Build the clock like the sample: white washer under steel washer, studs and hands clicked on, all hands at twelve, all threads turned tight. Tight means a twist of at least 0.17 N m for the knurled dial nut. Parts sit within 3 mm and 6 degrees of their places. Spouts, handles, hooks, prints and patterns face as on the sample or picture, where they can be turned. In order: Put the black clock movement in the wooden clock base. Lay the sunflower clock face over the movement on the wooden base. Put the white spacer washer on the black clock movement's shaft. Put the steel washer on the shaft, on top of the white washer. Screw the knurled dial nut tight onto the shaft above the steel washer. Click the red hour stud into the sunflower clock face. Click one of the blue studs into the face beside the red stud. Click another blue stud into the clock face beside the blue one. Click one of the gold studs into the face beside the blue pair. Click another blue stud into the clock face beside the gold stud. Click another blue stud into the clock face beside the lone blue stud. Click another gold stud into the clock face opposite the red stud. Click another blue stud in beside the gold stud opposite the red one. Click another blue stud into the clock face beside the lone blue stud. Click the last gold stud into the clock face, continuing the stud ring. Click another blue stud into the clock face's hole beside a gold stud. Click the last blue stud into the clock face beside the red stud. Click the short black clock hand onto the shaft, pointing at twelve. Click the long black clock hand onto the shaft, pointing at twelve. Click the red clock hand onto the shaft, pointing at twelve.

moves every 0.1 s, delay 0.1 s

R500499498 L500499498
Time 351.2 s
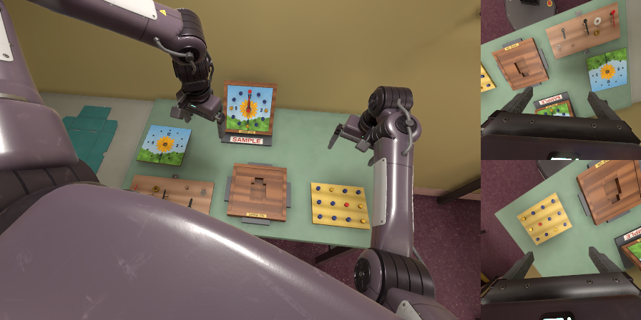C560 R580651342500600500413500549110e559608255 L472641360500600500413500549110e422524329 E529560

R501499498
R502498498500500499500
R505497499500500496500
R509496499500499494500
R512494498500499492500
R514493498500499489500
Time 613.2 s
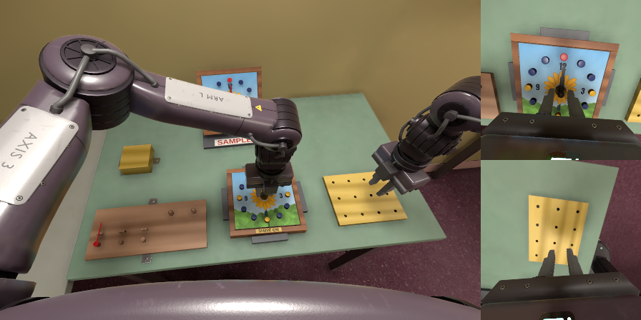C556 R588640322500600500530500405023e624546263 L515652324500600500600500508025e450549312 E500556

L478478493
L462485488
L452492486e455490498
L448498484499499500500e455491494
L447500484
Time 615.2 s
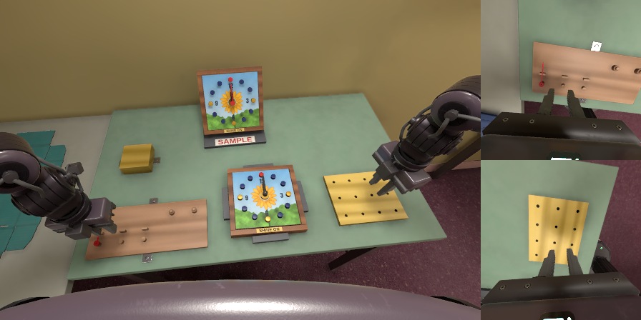C556 R589640322500600500530500405023e625546263 L411646294500600501599499515025e367553238 E500556

L480522494
L493521498
L499512499500500500500
hold
hold
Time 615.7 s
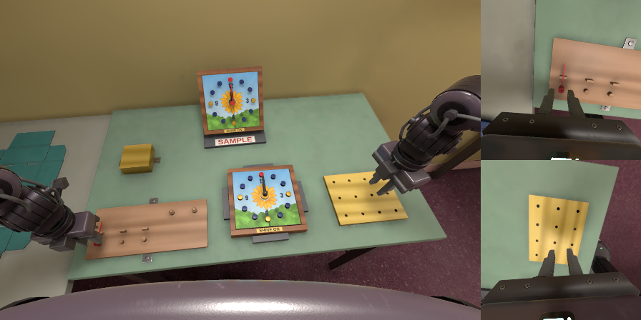C556 R589640322500600500530500405023e625546263 L404655292500600500599500515025e367554236 E500556

L501499499
L500501500
L500505500500503500500
L500509499500505500500
L500510499500504500500
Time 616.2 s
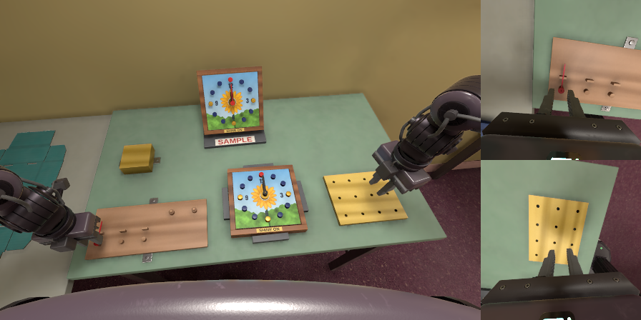C556 R589640322500600500530500405023e625546263 L404657292500600500599500512025e367554237 E500556

L501508499
L501504499
L500501499
hold
hold
hold
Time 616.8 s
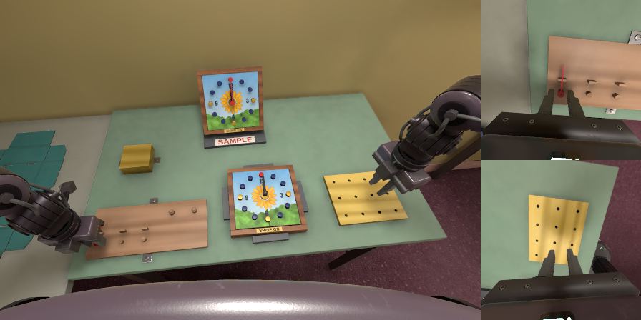C556 R589640322500600500530500405023e625546263 L404660292500600500600500510025e367553239 E500556

hold
L501500499
hold
L501499499
hold
hold
L500500499500500500475
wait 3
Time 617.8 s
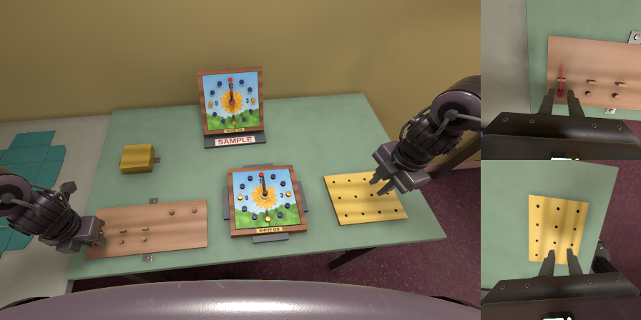C556 R589640322500600500530500405023e625546263 L404660292500600500600500510025e367553239 E500556

hold
hold
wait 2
L500488499
L501476500
L508467502
